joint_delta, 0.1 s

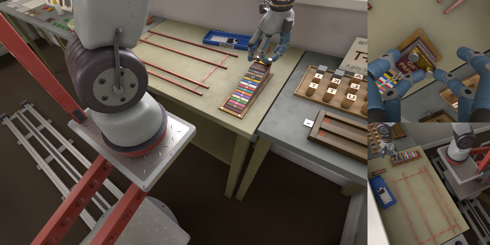R joints 21 28 116 0 35 15, 759 -171 853, 1 0 -100, 81 -58 1, 82, tips 18 -49 147, 18 50 147, -18 13 145, -18 -13 144. Torso joints 351. Base. Camera 175 -313 1225, 43 44 -78, 60 -79 -11

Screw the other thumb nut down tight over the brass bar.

R504508487497505784501t500499500i500500500m500493497r500507497 B500500500
